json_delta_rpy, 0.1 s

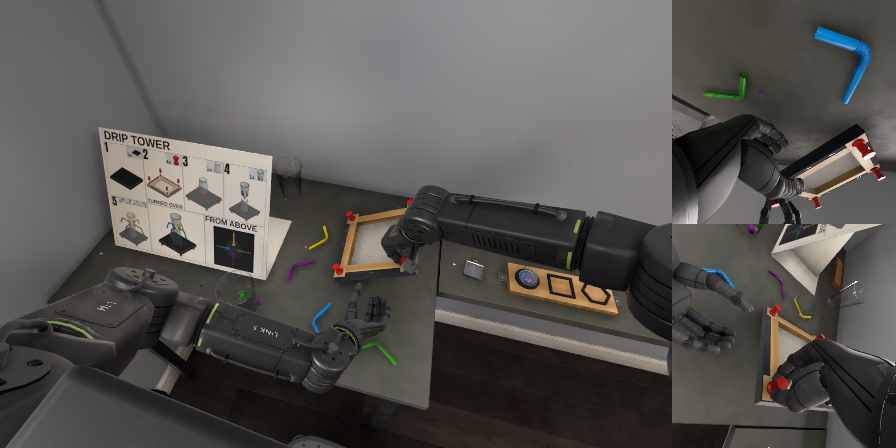R 524 -2 118, 7 -43 -90, 36 85 -37, 4, tips 13 29 104, 20 47 106, 6 45 104, -9 36 47, -18 35 43. L 445 60 69, 100 10 0, -6 59 81, 44, tips 13 -12 105, 18 -68 105, 3 -70 105, -10 -69 102, -23 -71 92. Base. Head 18 51. Camera 126 24 706, 59 19 -78, 31 -95 0

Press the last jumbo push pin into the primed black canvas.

{"right": {"position": {"x": -0.3, "y": 2.0, "z": 2.1}, "rotation": {"roll": -0.9, "pitch": 0.1, "yaw": 0.0}, "grip": 0.00}, "left": {"position": {"x": 1.6, "y": 0.6, "z": 0.8}, "grip": 0.41, "thumb": {"thumb_x": -1.0, "thumb_y": 24.6, "thumb_z": 4.9}, "index": {"index_x": 0.0, "index_y": -11.2, "index_z": 1.9}, "middle": {"middle_x": 0.0, "middle_y": -2.9, "middle_z": 1.0}}}
